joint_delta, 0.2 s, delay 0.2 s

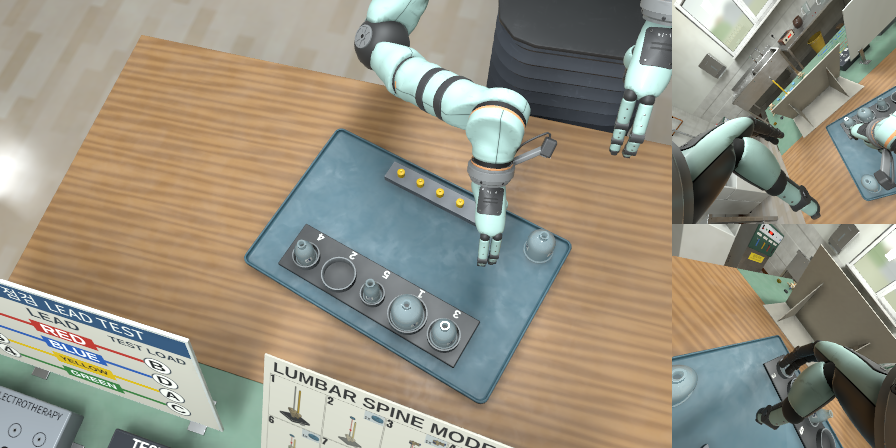R joints 50 27 -36 99 56 -105 79, 556 -94 126, 0 0 -100, 100 8 0, 58, tips 13 4 105, 20 75 105, 6 74 105. L joints 127 49 -86 100 116 -96 109, 495 24 415, 0 0 -100, -100 0 0, 81, tips 13 10 103, 18 -89 104, 3 -90 105. Torso joints 254. Camera 991 -110 1103, -37 -21 -90, -26 96 -11

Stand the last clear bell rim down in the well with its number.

R497404444517458419605499t500500500i500500500m500500500
